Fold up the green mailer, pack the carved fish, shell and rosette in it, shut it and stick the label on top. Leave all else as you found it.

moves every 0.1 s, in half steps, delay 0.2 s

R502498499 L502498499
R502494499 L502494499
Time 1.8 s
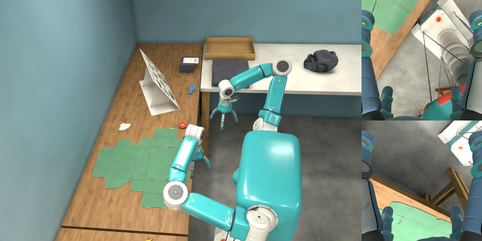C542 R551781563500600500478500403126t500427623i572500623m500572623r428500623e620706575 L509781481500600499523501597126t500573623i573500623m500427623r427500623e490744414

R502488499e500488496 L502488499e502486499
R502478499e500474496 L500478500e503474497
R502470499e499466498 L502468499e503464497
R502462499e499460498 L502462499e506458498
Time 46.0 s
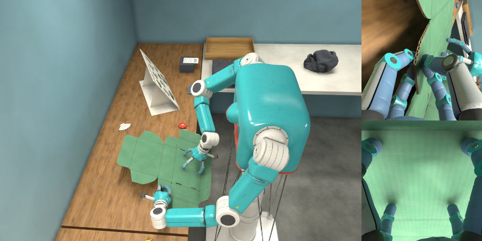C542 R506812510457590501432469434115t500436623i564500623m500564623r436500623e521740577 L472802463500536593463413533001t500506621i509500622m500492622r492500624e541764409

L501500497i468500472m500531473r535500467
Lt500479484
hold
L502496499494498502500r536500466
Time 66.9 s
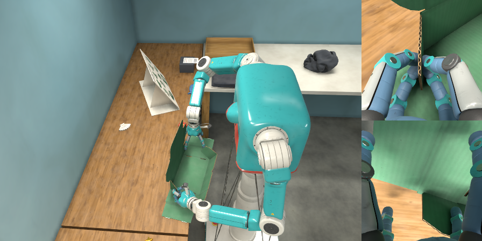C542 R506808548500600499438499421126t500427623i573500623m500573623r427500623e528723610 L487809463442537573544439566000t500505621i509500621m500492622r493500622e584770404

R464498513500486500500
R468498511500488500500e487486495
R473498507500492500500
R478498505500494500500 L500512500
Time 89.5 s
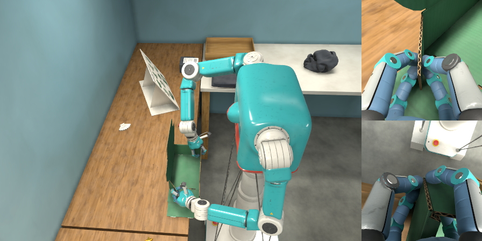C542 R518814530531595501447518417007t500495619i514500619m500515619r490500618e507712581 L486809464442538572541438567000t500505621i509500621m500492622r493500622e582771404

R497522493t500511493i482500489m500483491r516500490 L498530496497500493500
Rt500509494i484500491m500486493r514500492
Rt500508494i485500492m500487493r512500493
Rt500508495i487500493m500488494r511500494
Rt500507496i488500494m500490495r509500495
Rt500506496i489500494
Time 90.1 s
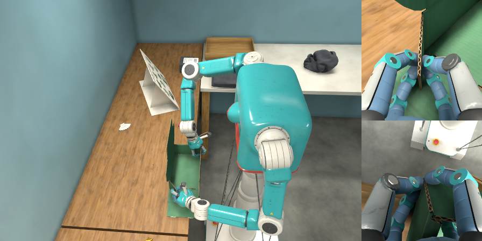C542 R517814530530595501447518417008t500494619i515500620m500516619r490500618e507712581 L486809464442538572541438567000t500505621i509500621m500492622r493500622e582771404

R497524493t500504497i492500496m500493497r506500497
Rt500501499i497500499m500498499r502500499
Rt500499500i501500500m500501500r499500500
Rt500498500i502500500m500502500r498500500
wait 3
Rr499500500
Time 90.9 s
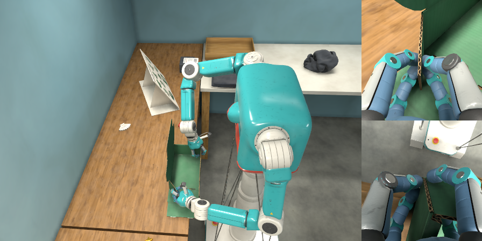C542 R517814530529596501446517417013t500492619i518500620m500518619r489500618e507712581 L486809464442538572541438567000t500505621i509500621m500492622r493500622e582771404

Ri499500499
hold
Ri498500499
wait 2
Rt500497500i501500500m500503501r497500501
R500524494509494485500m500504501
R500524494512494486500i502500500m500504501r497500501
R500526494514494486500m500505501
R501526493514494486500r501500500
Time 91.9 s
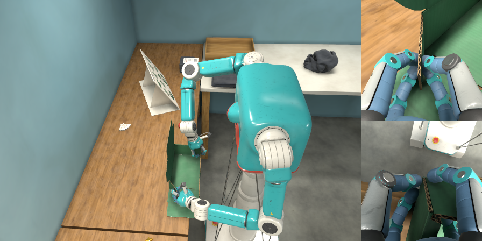C542 R517814530529596502446518418016t500489619i519500620m500519619r486500619e507712580 L486809464442538572541438567000t500505621i509500621m500492622r493500622e582771404

hold
hold
Rt500496504i507500503m500511505r496500504
R501526493508492484500m500509505
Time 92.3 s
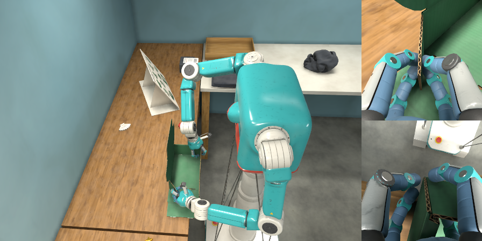C542 R517814530529596503445519418017t500489619i520500620m500520618r486500619e507712579 L486809464442538572541438567000t500505621i509500621m500492622r493500622e582771404

R501526493506492484500r498500504
R501526493505494485500r502500501
R501526493505494485500t500508496i488500496m500497500r510500495
R501526493505494485500t500518489i473500487m500483493r524500484
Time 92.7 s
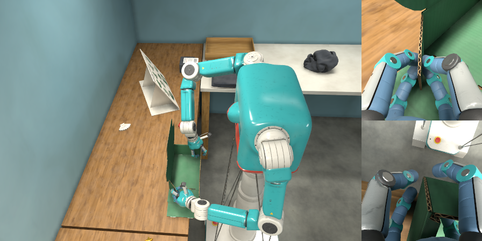C542 R517814530529596502446518418021t500485623i526500623m500519619r483500623e507712580 L486809464442538572541438567000t500505621i509500621m500492622r493500622e582771404

R502526495505494485500t500525482i464500477m500472483r532500474
Rt500517487i473500482m500475484r527500479
Rt500511493i481500489m500484491r520500486
R500524494t500509493r518500487
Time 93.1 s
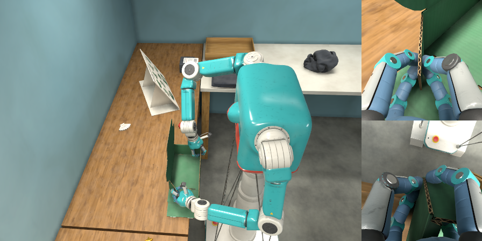C542 R517814530528596501446517418006t500495618i516500619m500514618r490500619e507712581 L486809464442538572541438567000t500505621i509500621m500492622r493500622e582771404

Rt500509494i482500490m500485492r517500488
Rt500506496i487500494m500490495r512500492
R500524494508494484500t500502499i496500498m500497499r504500498
R501524493513494484500t500499500i501500500m500501500r499500500
R501526493513494484500t500498500i502500500m500502500r498500500
R501526493515494483500t500497500i503500500m500502500r497500500
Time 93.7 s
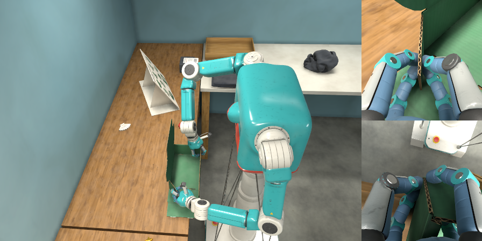C542 R517814530529596502446518418009t500494619i517500620m500516619r490500620e507712580 L486809464442538572541438567000t500505621i509500621m500492622r493500622e582771404

R501526493517494484500t500497500m500502500r497500500
R501526491517492484500m500502500r497500500
Ri501500500
hold
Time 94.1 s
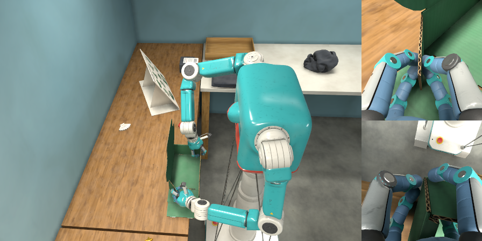C542 R517814530529596506445521419014t500490619i520500620m500518619r487500620e506712578 L486809464442538572541438567000t500505621i509500621m500492622r493500622e582771404

Ri501500499
hold
R501522491508490482500t500497504i506500503m500509505r498500504
R501504491499490477500i507500504
R501488491491490473500t500499503i506500503r500500503 L501530497
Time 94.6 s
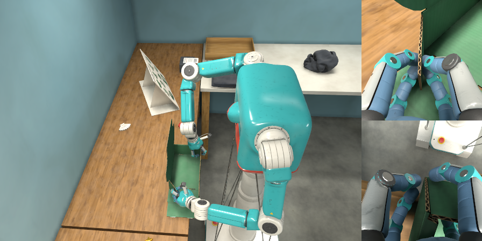C542 R517814530529596506445522419016t500490619i521500620m500519619r485500620e507712579 L486809464442538572541438567000t500505621i509500621m500492622r493500622e582771404

R498488494493492477500t500503501r504500500
R497494499t500504500r501500499
Rt500505500r501500499
Rt500505500
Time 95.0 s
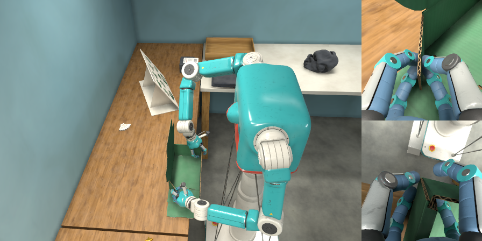C542 R517811529538592500450520416026t500489623i528500623m500528623r483500624e508713582 L485809463442538572541438567000t500505621i509500621m500492622r493500622e583771404

Rt500506496i489500496m500488496r513500494
Rt500517487i472500486m500470485r529500482
Rt500526477i461500474m500459472r538500468
Rt500526477i469500479m500467476r534500469
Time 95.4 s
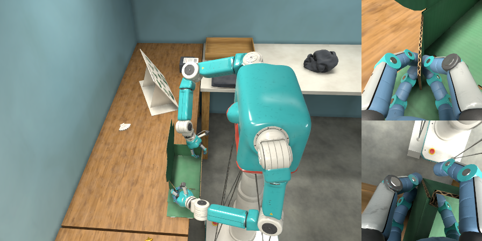C542 R518811530540592501451522416018t500492623i523500621m500524622r486500622e508714581 L485809463442538572541437566000t500505621i509500621m500492622r493500622e582771404

Rt500524479i477500485m500472480
Rr531500471
Ri478499485m499471479r531499471
Ri478499485m499471479r531499471
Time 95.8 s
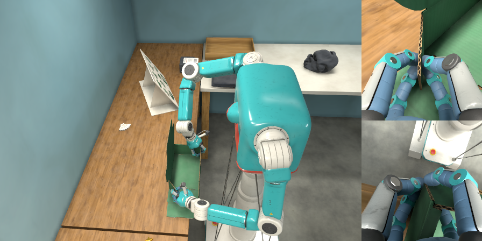C542 R518811530540592502452522415006t500497620i512500618m500516619r492500620e508714581 L485809463442538572541437567000t500505621i509500621m500492622r493500622e583771404

hold
Rt499523479i478499485m499471479r531499471
R495502493499502498500t499520483i482498488m498475483r528499475
R496514495497504503500t499515488i490498494m498482490r522498483
R496524495494506507500t499510493i498498500m497490496r515498491
R496522495496506506500t500506496i497500498m500492497r511500494
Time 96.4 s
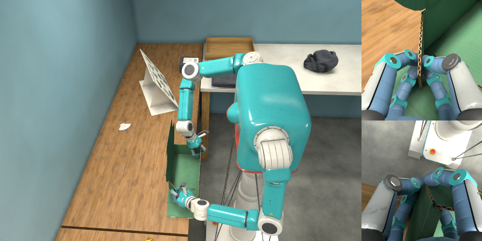C542 R518812530538592501450521416006t500496620i512500618m500516619r492500619e508714582 L485809463442538572541438567000t500505621i508500621m500492622r493500622e582771404

Rt500504497i499500499m500495498r508500496
Rt500503498i501500500m500497499r506500497
Rt500503499i501500501m500498500r505500498
Ri501500501
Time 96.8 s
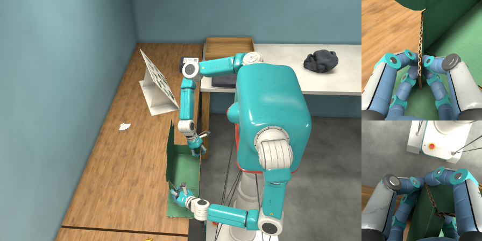C542 R518813530535594498448518417008t500495620i514500618m500517619r492500619e508714583 L485809463442538572541438567000t500505621i508500621m500492622r493500622e582771404

R498518494t500505498i498500499m500496499r506500497
R498520494t500505498i498500499m500496499r506500497
R498522494t500504499i499500500m500498500r505500499
Rt500503499i501500501m500499500r503500499
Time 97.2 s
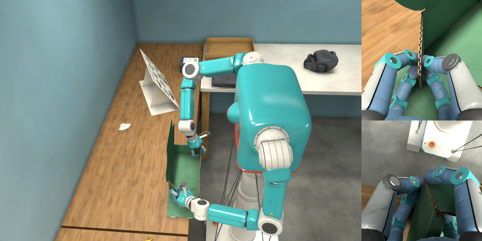C542 R518814530533594498447517417008t500495621i516500619m500517620r492500620e508714583 L486809464442538572541438567000t500505621i509500621m500492622r493500622e582771404

R500522494t500502499i503500501m500501501r502500500
Rt500501499i504500501m500503501r501500500
Rt500501500i504500502m500504502r499500501
Rt500500501i504500501m500505502r499500501
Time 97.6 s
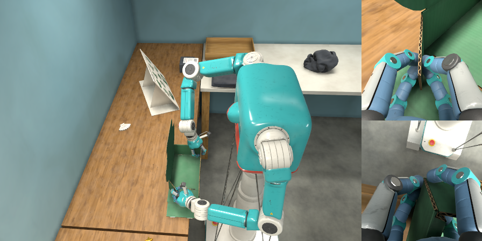C542 R517814530532595497447516417009t500494622i519500621m500517620r491500621e508714583 L485809464441538572541438567000t500505621i509500621m500492622r493500622e582771404

Ri502500500m500504501
Rt500500499i499500499m500501500
Rt500500499r500500499
Rt500498499i501500500m500502501r499500500
Rm500503501r498500500
Rr498500500
Rt500499500
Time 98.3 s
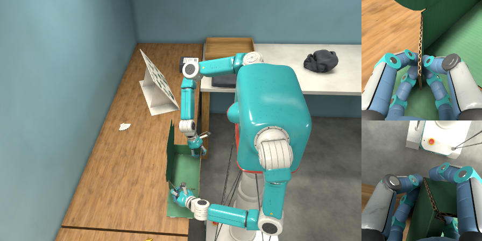C542 R517814530531595497446515417013t500491622i522500621m500518620r489500621e508714583 L485809463441538572541438567000t500505621i509500621m500492622r493500622e582771404

Rm500504501
hold
Rm500504501
Rm500504502
hold
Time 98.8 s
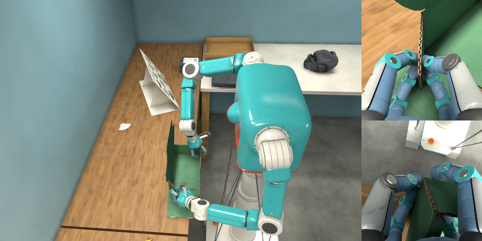C542 R517814530531595496446514417015t500491622i523500621m500519619r488500621e508714584 L485809463441538572541438567000t500505621i509500621m500492622r493500622e582771404

Rm500505502
Ri501500499r500500499
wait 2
Rm500506502
R502516499503496486500 L501528497
R501498502502498478500 L501524497
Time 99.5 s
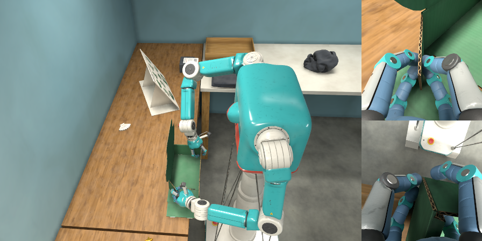C542 R517814530531595496446514417015t500491622i523500620m500519620r487500621e508714584 L485809463441538572541438567000t500505621i509500621m500492622r493500622e582771404

R502482504499498472500i499500501 L500520496496500491500
R499484503500498478500 L502516495495500489500
Rm500499500 L503510497
Rm500497500r502500500 L504506494497498493500
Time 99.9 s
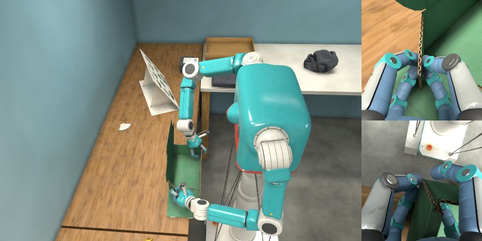C542 R517811530540591496448519416022t500491622i524500621m500526622r487500621e509714585 L485809463442540571539437567000t500505621i508500621m500492622r493500622e583771404

Rm500495499 L504502494497498493500
Rm500494499
Rm500494498
Rm500493498
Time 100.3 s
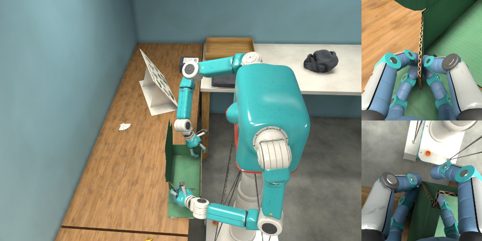C542 R517811530543590496449521416022t500491622i523500621m500526622r487500621e509715585 L485809463443543570537437568000t500505621i508500621m500492622r493500622e583771404

Ri499500499m500494497r503500499
Rm500494497
hold
R503498501m500495498
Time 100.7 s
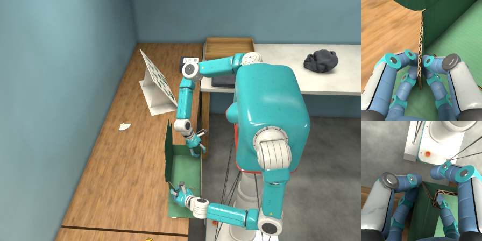C542 R517811530543590496449521416018t500491622i522500621m500522621r487500622e509715585 L485809463443543570536437568000t500505621i508500621m500492622r493500622e583771404

R504498500
R504498500
Ri501500501r502500499
hold
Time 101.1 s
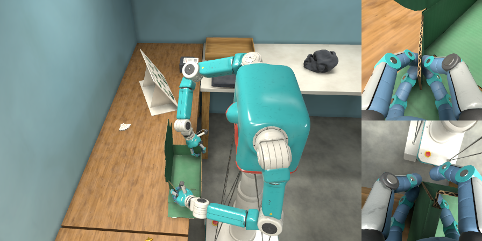C542 R518811530543590496449521416016t500491622i522500620m500520620r488500621e509715585 L485809463443543570536437568000t500505621i508500621m500492622r493500622e583771404

Ri498500500
R498502501502498499500i496500500r501500499
R494512500505494496500i495500500
R493514499505494496500
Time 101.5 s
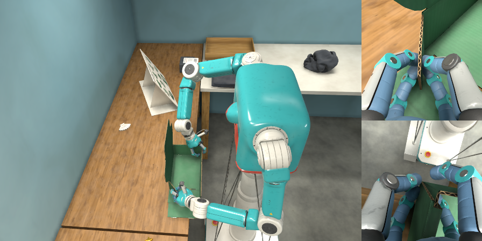C542 R518811530544590497450521416016t500491622i521500621m500520620r488500621e509715584 L485809463443543570536437568000t500505621i508500621m500492622r493500622e583771404

R495512498i496500499 L501506497
Ri495500499m500499500
Rr499500500
Ri495500499
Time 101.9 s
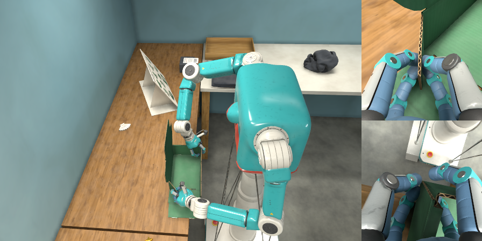C542 R517812530543590499451522415014t500491622i520500621m500518619r489500620e509716583 L486809463443543570536437568000t500505621i508500621m500492622r493500622e583771404

Rt500498501i501500501m500504502r494500503
Rt500502502i504500502m500507504
Rt500503501
Rt500505500m500504502
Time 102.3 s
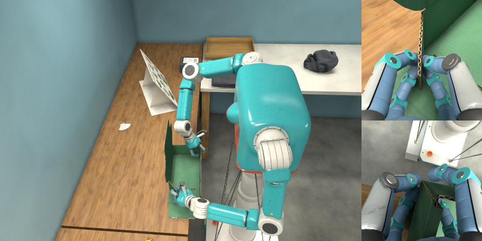C542 R517812530543590498451522415018t500490623i521500622m500521621r485500622e509715583 L486809463443543570536437568000t500505621i508500621m500492622r493500622e583771404

Rt500506499
Rt500509494i485500494m500485494r514500493
Rt500520485i469500482m500469482r530500480
R499510498503498492500t500527474i460500468m500460469r537500466
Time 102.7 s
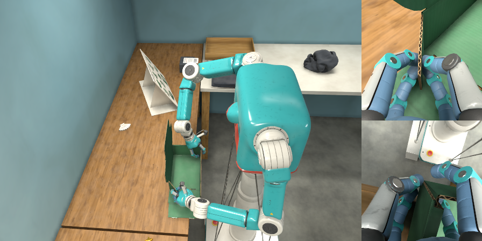C542 R517812530542591499451522415014t500495623i522500623m500522622r486500622e509715583 L486809463443543570536437568000t500505621i508500621m500492622r493500622e583771404

Rt500526476i470500475m500466473r531500471
Ri472500477r530500472
Rt500524478i473500477
hold
hold
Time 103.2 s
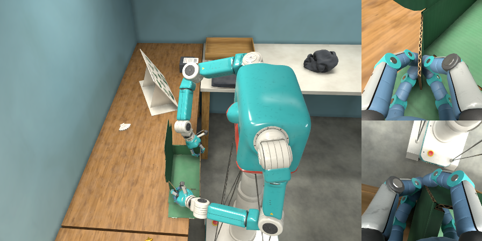C542 R517812530542591499452522415006t500497621i510500618m500516620r493500619e509715583 L486809463443543570536437568000t500505621i508500621m500492622r493500622e583771404

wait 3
R497512497505500491500t500522480i475500479m500469476r527500475
R497514497t500518485i481500486m500475483r522500483
R498516496507498491500t500515489i486500491m500479488r518500488
R498518496507498491500t500513491i489500493m500482490r515500490
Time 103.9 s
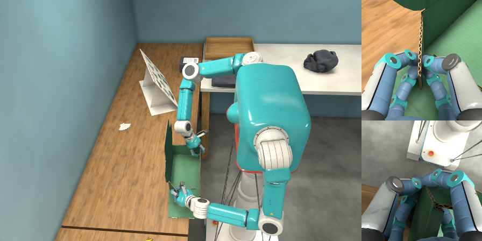C542 R517812530542591500451522416006t500497621i510500618m500517620r493500619e509715583 L486809463443543570536437568000t500505621i508500621m500492622r493500622e583771404

R498520496507498491500t500511492i490500494m500485492r513500492
Rt500510493i492500495m500486493r511500493
Ri493500496m500488494r510500494
Rt500509494r509500495
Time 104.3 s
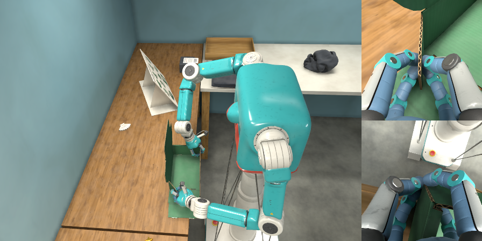C542 R517812530542591501450523416007t500496621i511500619m500517620r493500619e508715582 L486809463443543570536437569000t500505621i508500621m500492622r493500622e583771404

Rt500507495i495500497m500491496r507500496
Rt500503499i498500499m500497499r502500499
R499522498t500501500i499500500m500500501r501500500
Rt500501500i499500500m500499500r502500500
R501522497t500501499m500499499
R501522497m500499499r503500499
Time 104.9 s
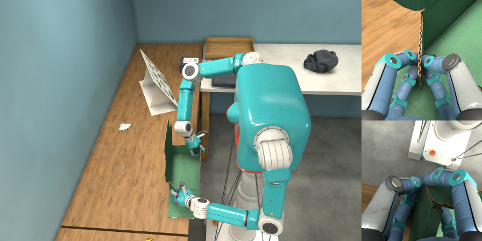C542 R517812530541591501450523416010t500495622i513500619m500518621r491500620e508715582 L486809463443543570536437569000t500505621i508500621m500492622r493500622e583771404

hold
R501522497m500498499r504500498
Ri497500498
Ri496500498r505500498
Rm500497499
Rt500497500i500500499m500502500r501500498
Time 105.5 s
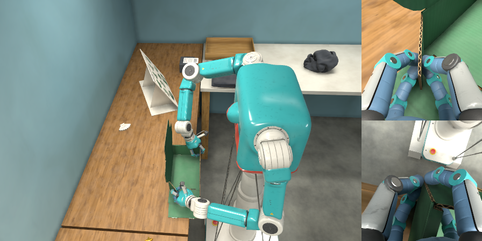C542 R517813530540592501450523416010t500494622i514500620m500518621r492500620e508715582 L486809463443543570536437569000t500505621i508500621m500492622r493500622e583771404

R501522497507496486500t500487500i507500501m500508501r494500500
R501524497509496485500i511500502m500511501r490500501
R503524497511496485500t500490501i513500503m500512502r488500503
Rt500495501i512500503m500504502
R503522497510496483500i509500502m500504502
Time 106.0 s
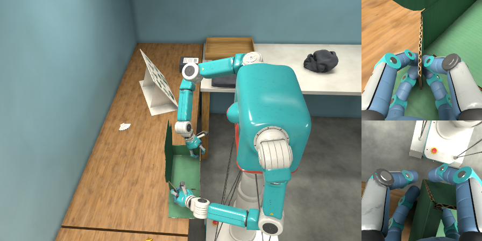C542 R516813530539592503449524417030t500482622i523500621m500525621r484500621e508715581 L486809462443543570536437569000t500505621i508500621m500492622r493500622e583771404

R503524497510494483500i501500501m500504503r498500501
R504524498i495500500m500505503
R504524498508494484500i492500500m500506503r500500501
Ri492500500m500507503
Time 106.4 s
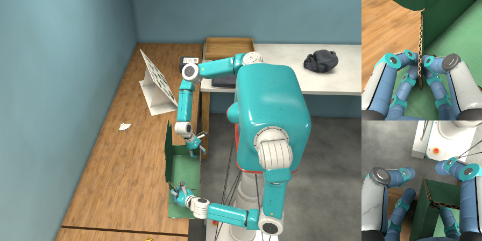C542 R516813530540592504449525418032t500480623i528500623m500525622r479500623e508715580 L486809462443543570536437569000t500505621i508500621m500492622r493500622e583771404

Ri494500500m500508503
R506522498t500494500i501500500m500515503r495500500
R506514498505492487500t500485500i512500500m500526502r486500500 L499508498
R505502496504490490500t500478500i524500499m500539500r478500500 L501510497497500497500
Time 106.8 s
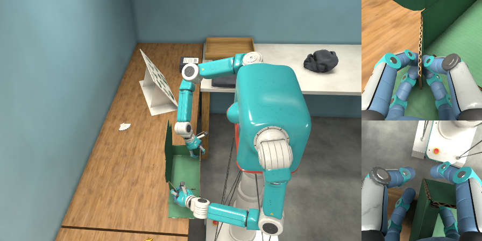C542 R516813530540592504449526418033t500478623i523500623m500525622r478500623e508715580 L486809462443543570536437569000t500505621i508500621m500492622r493500622e583771404

R504490494504492494500t500475500i531500498m500551496r474500500 L503510497
R503480492502496499500i520500499m500552492 L504512494
R504470494500504511500i510500500m500546489 L506514493497500497500
R505458496498510522500i502500500m500528488 L506514493
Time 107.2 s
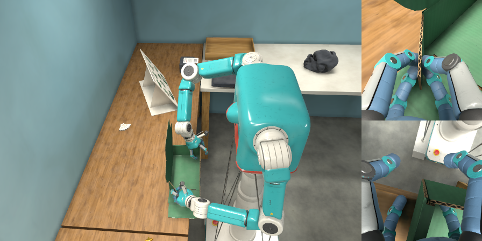C542 R517810530539592506452526416096t500452624i550500623m500561623r453500624e507713580 L486809462443543570536437569000t500505621i508500621m500492622r493500622e584771404

R502444495499512529500m500492503
R499438492500512530500m500475508e490432508
R490436487501510528500m500472508r499500500e491436499 L504512494
R477440481501510523500m500479504e493450488
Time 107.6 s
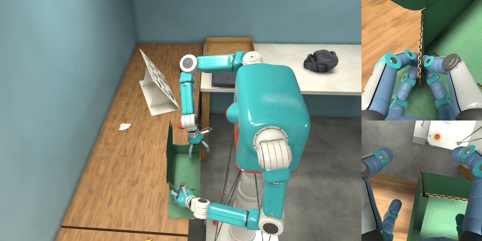C542 R517799528520598502441514421110t500449623i552500623m500573619r449500623e505700583 L486809462443544569536437569000t500505621i508500621m500492622r493500622e584771404

R449460467502512514500 L504512494496500495500
R426484453501514508500
R422514448502514504500
R432540452503512501500
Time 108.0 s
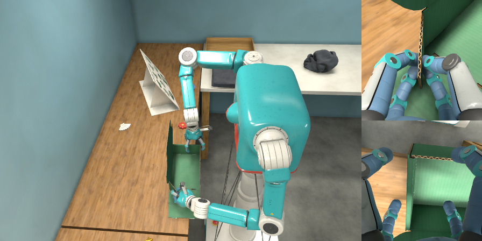C542 R506791522507600502432506427091t500449623i552500623m500553623r449500623e504694578 L486809462443544569536437569000t500505621i508500621m500492622r493500622e584771404

R458564468500508500500
R482578484
R498572494e508550477
R502556499 Lt500479483
